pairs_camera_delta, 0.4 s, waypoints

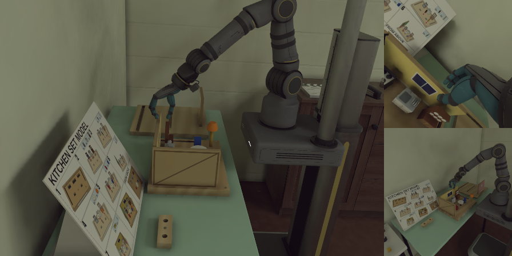R -99 -42 1212, -7 91 40, -100 -5 -6, 25, tips 12 21 105, 18 58 105, 4 58 105. Base. Camera 621, 6 -91 -41

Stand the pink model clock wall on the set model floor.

position x=+59 y=-66 z=+133 rotation rx=+0.4 ry=+0.2 rz=-0.3 thumb thumb_x=+0 thumb_y=+1 thumb_z=+0 middle middle_x=+0 middle_y=+0 middle_z=+0 | base forward=+0 left=+0 turn_left=+0.0
